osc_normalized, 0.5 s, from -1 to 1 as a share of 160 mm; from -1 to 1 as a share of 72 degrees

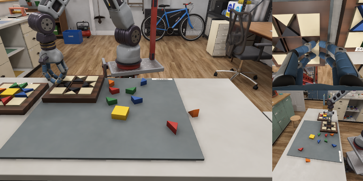R 581 -404 69, -6 2 -100, -27 -96 0, 5, tips 19 -11 146, 18 11 146, -18 10 146, -18 -12 146. Camera 1404 -242 443, -83 22 -50, 26 97 0

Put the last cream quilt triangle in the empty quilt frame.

[0.001, -0.006, -0.066, 0.000, 0.000, 0.000, 1.00, -0.008, -0.002, 0.002, 0.000, 0.000, 0.000, 0.000, 0.000, 0.000, 0.000, 0.000, 0.000]
